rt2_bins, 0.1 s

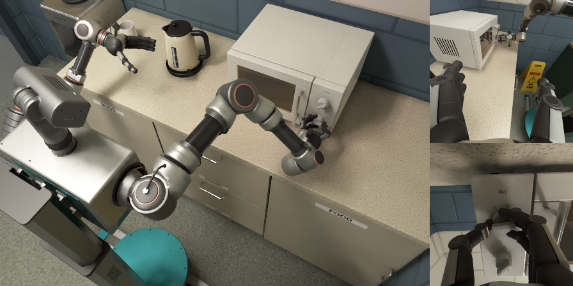R 701 -511 46, 99 1 -15, -2 100 -5, 31, tips 0 -21 144, 23 4 142, 0 27 148, -23 15 144. L 544 161 236, 16 -93 -33, -98 -18 1, 126, tips 0 76 145, 23 -74 147, 0 -74 147, -23 -74 147. Base. Camera -161 -655 1107, 46 34 -82, 51 -86 -7

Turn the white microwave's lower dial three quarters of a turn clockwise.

0 128 128 128 136 129 126 224 128 128 128 128 128 128 128 128 128 128 128 128 128 128 128 128 128 128 0 128 128 128 128 128 128 128 128 128 128 128 128 128 128 128
